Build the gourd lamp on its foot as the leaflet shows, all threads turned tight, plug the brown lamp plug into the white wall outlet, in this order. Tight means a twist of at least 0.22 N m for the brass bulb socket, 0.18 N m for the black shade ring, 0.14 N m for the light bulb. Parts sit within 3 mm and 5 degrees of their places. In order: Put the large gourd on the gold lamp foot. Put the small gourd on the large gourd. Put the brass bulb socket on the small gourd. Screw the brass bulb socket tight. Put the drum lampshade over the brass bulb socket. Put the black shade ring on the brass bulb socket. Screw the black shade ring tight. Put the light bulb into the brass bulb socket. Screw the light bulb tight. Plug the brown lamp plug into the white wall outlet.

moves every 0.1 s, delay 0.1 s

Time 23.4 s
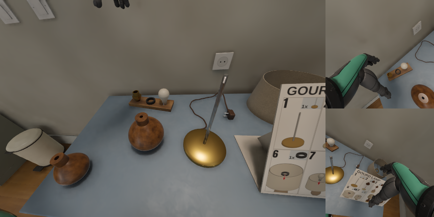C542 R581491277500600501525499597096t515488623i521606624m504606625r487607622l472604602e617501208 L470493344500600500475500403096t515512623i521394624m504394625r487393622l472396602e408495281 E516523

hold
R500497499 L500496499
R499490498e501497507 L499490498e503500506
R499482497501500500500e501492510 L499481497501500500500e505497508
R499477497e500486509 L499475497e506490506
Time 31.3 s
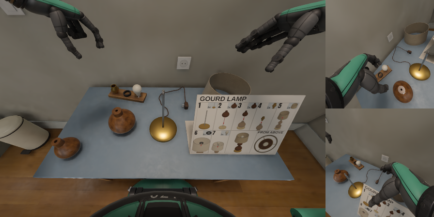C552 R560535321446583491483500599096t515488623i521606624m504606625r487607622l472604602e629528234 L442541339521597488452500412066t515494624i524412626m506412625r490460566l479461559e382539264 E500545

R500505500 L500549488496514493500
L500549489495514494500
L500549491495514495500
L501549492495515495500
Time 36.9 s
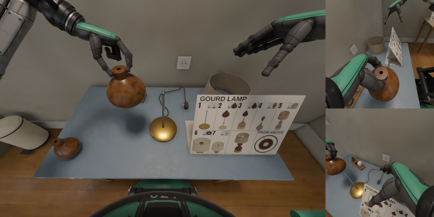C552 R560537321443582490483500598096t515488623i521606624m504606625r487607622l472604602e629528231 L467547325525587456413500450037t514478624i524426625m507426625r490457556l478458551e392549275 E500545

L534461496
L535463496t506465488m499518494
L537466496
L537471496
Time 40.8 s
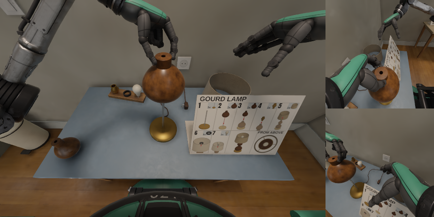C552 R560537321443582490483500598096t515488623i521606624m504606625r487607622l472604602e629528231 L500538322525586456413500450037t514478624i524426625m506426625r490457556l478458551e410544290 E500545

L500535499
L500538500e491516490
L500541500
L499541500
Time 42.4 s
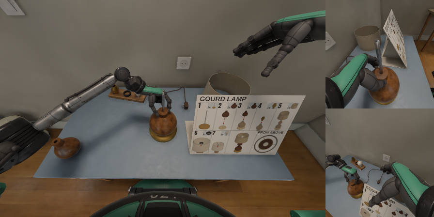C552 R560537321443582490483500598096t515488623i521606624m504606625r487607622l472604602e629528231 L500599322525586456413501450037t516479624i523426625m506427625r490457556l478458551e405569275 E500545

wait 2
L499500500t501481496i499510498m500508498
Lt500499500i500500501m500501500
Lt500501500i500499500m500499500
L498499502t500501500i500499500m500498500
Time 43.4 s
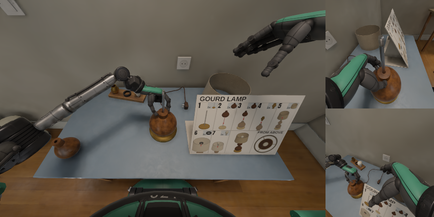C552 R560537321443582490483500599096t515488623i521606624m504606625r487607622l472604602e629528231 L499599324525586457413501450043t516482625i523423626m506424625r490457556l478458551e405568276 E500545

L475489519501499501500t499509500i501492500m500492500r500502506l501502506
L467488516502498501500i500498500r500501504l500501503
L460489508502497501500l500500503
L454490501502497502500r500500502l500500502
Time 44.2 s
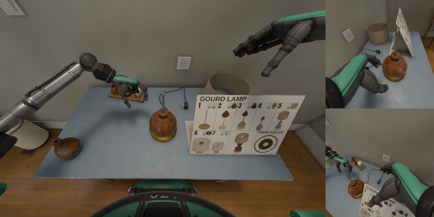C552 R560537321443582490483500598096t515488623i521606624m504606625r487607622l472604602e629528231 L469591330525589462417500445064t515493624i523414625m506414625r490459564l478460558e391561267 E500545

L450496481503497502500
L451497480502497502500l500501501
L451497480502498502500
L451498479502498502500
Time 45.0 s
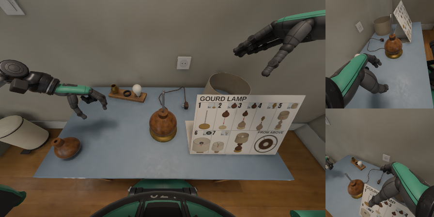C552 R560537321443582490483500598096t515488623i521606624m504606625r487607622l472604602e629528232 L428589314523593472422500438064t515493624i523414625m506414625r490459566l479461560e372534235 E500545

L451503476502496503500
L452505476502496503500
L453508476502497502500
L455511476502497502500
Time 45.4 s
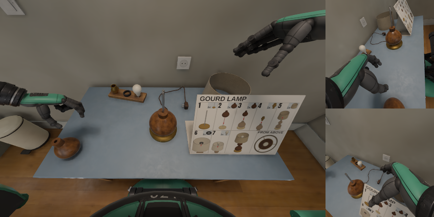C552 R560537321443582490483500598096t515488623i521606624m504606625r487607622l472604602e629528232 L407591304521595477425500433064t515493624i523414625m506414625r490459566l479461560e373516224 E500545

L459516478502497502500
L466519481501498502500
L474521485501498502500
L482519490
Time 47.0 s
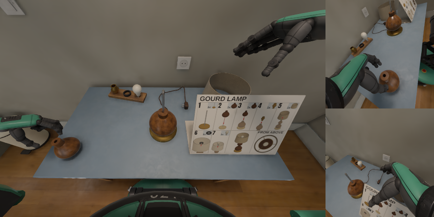C552 R560537321443582490483500599096t515488623i521606624m504606625r487607622l472604602e629528232 L385604292518597481429499430064t515493624i523414625m506414625r490459566l479461560e374513219 E500545

L502512499i500505500m501505500
L502516499t500496500i500505500m501505500
L501518499t500496500i500505500m500505500
L500517499501499500500t500496500i500505500m500505500
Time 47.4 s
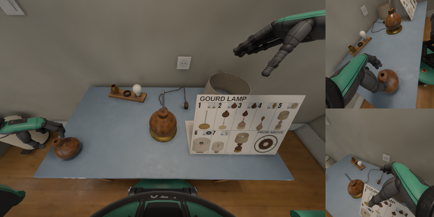C552 R560537321443582490483500598096t515488623i521606624m504606625r487607622l472604602e629528232 L386610292518597481429499430051t515487624i523421626m507421626r490459566l479461560e374515220 E500545

L501513500t500496500i500505500m500505500
L501507500500500500500t500496500i500505500m500505500
Lt500496500i500505500m500505500
Lt500496500i500505500m500505500
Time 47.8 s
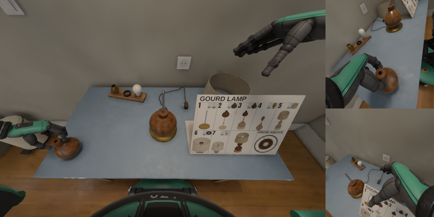C552 R560537321443582490483500599096t515488623i521606624m504606625r487607622l472604602e629528232 L386614292518597482429500429040t515483624i523427626m506427625r490459566l479461560e373518221 E500545

L500500500t500495500i500505500m500505500
Lt500495500i500506500m500506500
Lt500495500i500506500m500506500
Lt500495499i500503499m500503499
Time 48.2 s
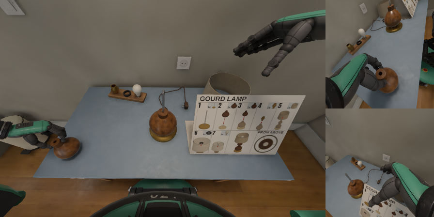C552 R560537321443582490483500599096t515488623i521606624m504606625r487607622l472604602e629528232 L386614292518597482429500429031t515479625i524433626m506433626r490459566l479461560e373518221 E500545

Lt501484496i499507498m500506497r500500498l501499498
Lt502473492i498511496m499511495r500500497
Lt503471491i498514496m499513495l501500497
Lt503471491i498516495m499515494r500500497l500500497
Lr500500497
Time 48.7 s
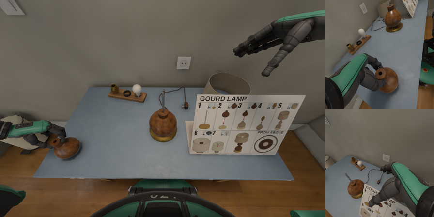C552 R560537321443582490483500599096t515488623i521606624m504606625r487607622l472604602e629528231 L386615292518597482429500429027t515476624i523433625m506433625r490460563l479461557e373518221 E500545

Lr500500497l500500498
Lr500500497l501499498
hold
Lr500499497l500499498
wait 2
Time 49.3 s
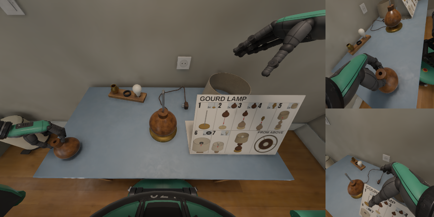C552 R560537321443582490483500599096t515488623i521606624m504606625r487607622l472604602e629528232 L386614292518597482429500429027t515476624i523434625m506434625r490459558l479459553e373518221 E500545

L500497500r499499498l500499498
L500494500
L501487500
L503479501
L507468502
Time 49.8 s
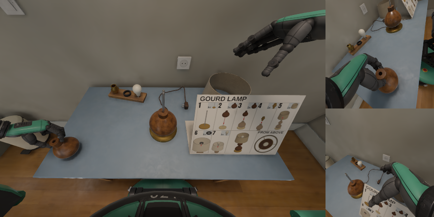C552 R560536321443582490483500598096t515488623i521606624m504606625r487607622l472604602e629528231 L386612292518597481429500429027t515476624i523434625m506434625r490458556l478458551e374517221 E500545

L511460503
L517455504e506485484
L522454505e506488484
L526454506e507486487
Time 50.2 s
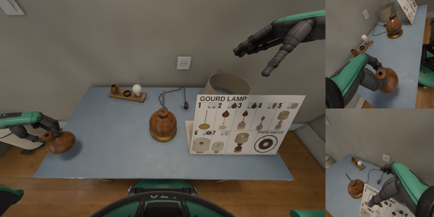C552 R560537321443582490483500598096t515488623i521606624m504606625r487607622l472604602e629528231 L391597293518597482429500429027t515477624i523434625m506434625r490458556l478458551e376510216 E500545

L530456507
L535458509
L538460510
L540463510e499502499
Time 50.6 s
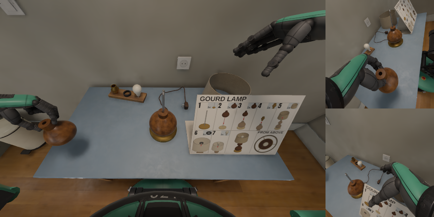C552 R560537321443582490483500598096t515488623i521606624m504606625r487607622l472604602e629528232 L403579296518597482429499429027t515477624i523434625m506434625r490458556l478458551e378505211 E500545

L540464510e497506502
L542465510e497505508
L542468510e497503513
L543469511e495504518
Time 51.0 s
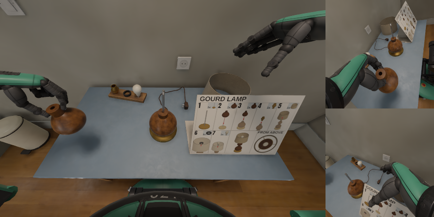C552 R560537321444582490483500598096t515488623i521606624m504606625r487607622l472604602e629528232 L420564300518597482429499429027t515477624i523434625m506434625r490458556l478458551e378505213 E500545

L544470512e494506523
L543473511e495505527
L542475510e499500529
L543474511e504488530
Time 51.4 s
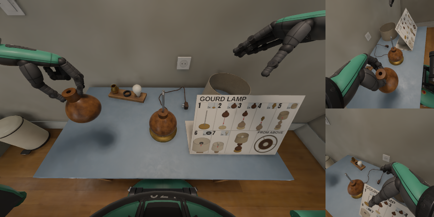C552 R560537321444582490483500598096t515488623i521606624m504606625r487607622l472604602e629528232 L438552305518597481429499429027t515477624i523434625m506434625r490458556l478458551e376507222 E500545

L545475512
L547475513
L550476513
L551477513e527467529
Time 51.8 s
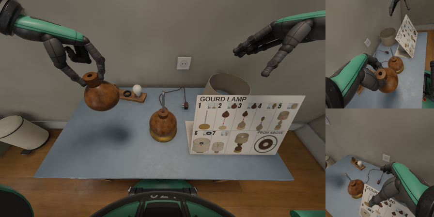C552 R560537321444582490483500598096t515488623i521606624m504606625r487607622l472604602e629528231 L456543310518597481429499429027t515477624i523434625m506434625r490458556l478458551e381497234 E500545

L551479513501500499500e525477532
L551482513e523485535
L550485513e524490536
L547490512e523494535
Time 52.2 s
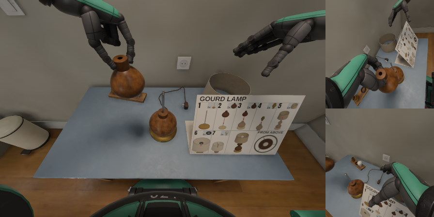C552 R560537321443582490483500599096t515488623i521606624m504606625r487607622l472604602e629528231 L477534315517597481429499429027t515477624i523434625m506434625r490458556l478458551e391485248 E500545

L544496511e523497533
L537500510e520499528
L529505508e516502523
L518506505e510504516
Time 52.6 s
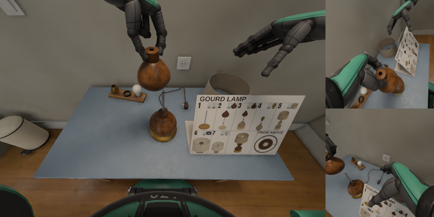C552 R560537321443582490483500599096t515488623i521606624m504606625r487607622l472604602e629528231 L495532319518597481429499429027t515477624i523434625m506434625r490458556l478458551e401484261 E500545

L510506503e504504510
L504503501
L501501500
hold
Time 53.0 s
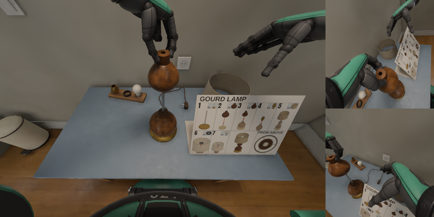C552 R560537321443582490483500598096t515488623i521606624m504606625r487607622l472604602e629528231 L500535321518597482429500429027t515477624i523434625m506434625r490458556l478458551e404485266 E500545

hold
L499500501t504471490m500513495r500499500
L499503501e497507504
L499507501e496510506
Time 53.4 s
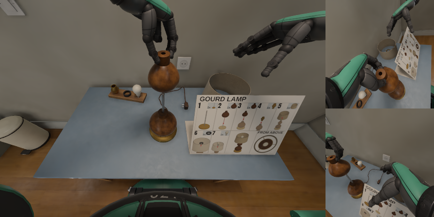C552 R560537321443582490483500598096t515488623i521606624m504606625r487607622l472604602e629528231 L500535321518597482429500429027t515476624i523434625m506434625r490458556l478458551e404485266 E500545

L499510501e496509506
L499510501e498505504
L500510500e499503502
L500508499e500502501
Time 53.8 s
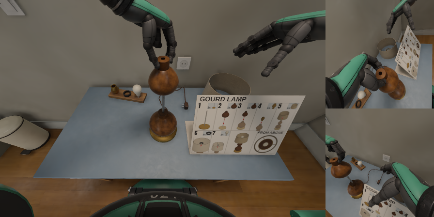C552 R560537321443582490483500599096t515488623i521606624m504606625r487607622l472604602e629528231 L500539322518597482430500429027t515476624i524434626m506434626r490457556l478458551e402488268 E500545

L500505499e500501501
L499501500
L499500500
hold
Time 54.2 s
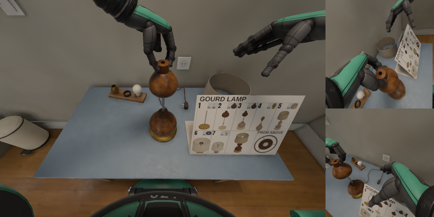C552 R560537321443582490483500598096t515488623i521606624m504606625r487607622l472604602e629528231 L500542322518597482429500429027t515476624i524434626m506434626r490457556l478458551e402489269 E500545

hold
L501501500
L501505500
L500511500
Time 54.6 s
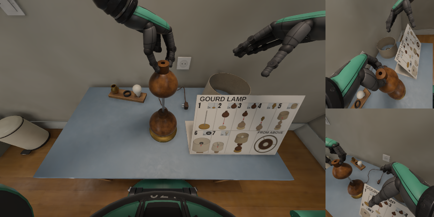C552 R560537321443582490483500598096t515488623i521606624m504606625r487607622l472604602e629528231 L500542322518597482429500429027t515476624i524434626m506434626r490457556l478458551e402489269 E500545

L500517500
L500524500
L500531500
L500535500e500512510
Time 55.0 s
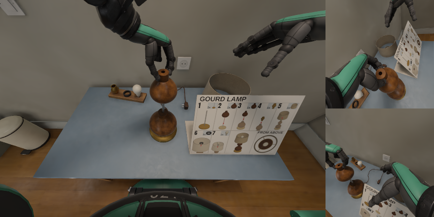C552 R560537321443582490483500599096t515488623i521606624m504606625r487607622l472604602e629528231 L500551322518597482430500429027t515476624i524434626m506434626r490457556l478458551e402490270 E500545

L500537500e499516512
L500534500e501512510
L500528499e503506507
L500520500e503503505
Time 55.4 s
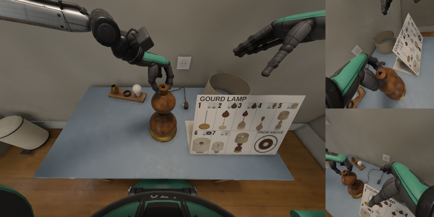C552 R560537321443582490483500599096t515488623i521606624m504606625r487607622l472604602e629528231 L500566322518597482429500429027t515476624i524434626m506434626r490457556l478458551e403495275 E500545

L500513500e503502504
L500507500e502501502
L500504500e501500501
Le501499500
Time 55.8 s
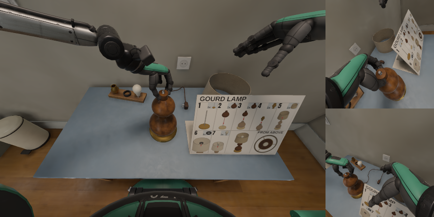C552 R560537321443582490483500599096t515488623i521606624m504606625r487607622l472604602e629528231 L500571322518597482429500429027t515476624i524434626m506434626r490457556l478458551e404496276 E500545

hold
hold
hold
L500500500500501500500t502478494i498512496m500510496
Lt500492499i499504499m500504499
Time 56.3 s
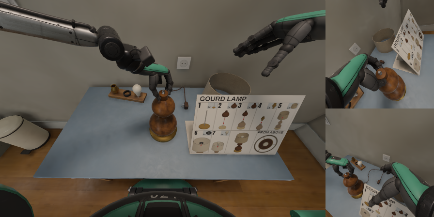C552 R560537321443582490483500599096t515488623i521606624m504606625r487607622l472604602e629528232 L500571322518597482429500429027t516476624i524434626m506434626r490457556l478458551e404496277 E500545

Lt500501500i500499500m500499500
L499499500t500501500i500499500
L499495500500499500500t500501500i500498500m500498500
L499490500t500502500i500498500m500498500
